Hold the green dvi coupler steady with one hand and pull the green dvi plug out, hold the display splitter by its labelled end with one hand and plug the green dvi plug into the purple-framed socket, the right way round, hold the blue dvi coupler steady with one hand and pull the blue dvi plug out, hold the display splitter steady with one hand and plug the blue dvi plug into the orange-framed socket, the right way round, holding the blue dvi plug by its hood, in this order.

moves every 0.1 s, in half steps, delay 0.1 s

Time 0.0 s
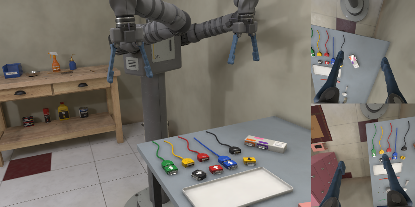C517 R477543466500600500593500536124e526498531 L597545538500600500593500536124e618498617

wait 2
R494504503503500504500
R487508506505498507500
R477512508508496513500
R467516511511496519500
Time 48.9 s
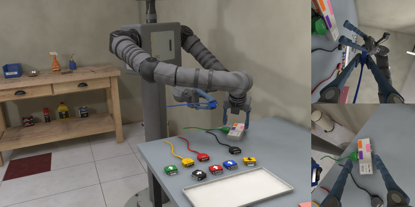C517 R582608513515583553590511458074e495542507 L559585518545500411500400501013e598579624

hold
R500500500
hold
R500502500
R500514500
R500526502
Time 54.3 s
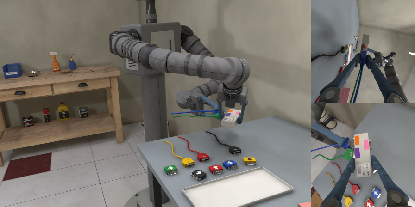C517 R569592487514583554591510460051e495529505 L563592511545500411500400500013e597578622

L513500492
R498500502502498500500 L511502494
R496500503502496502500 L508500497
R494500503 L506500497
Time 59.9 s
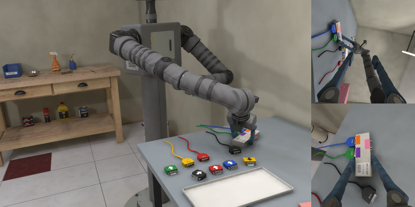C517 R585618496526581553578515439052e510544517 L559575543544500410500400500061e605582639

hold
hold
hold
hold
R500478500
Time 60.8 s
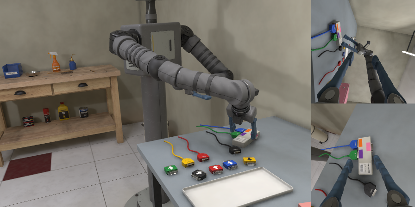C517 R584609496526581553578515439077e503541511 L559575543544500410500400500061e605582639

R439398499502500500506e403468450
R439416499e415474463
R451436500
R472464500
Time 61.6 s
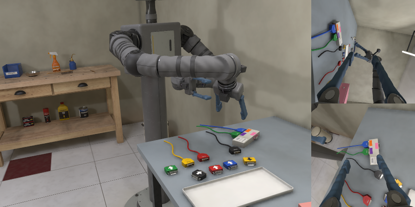C517 R572588496526581553578515439090e482533500 L559575543544500410500400500061e605582639

hold
hold
hold
hold
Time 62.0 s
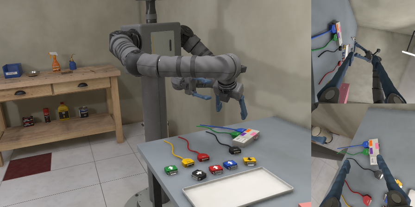C517 R572588496526581553578515439090e482533500 L559575543544500410500400500061e605582639

hold
hold
hold
hold
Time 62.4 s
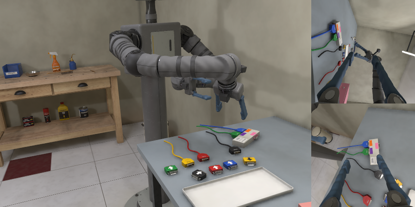C517 R572588496526581553578515439090e482533500 L559575543544500410500400500061e605582639

done
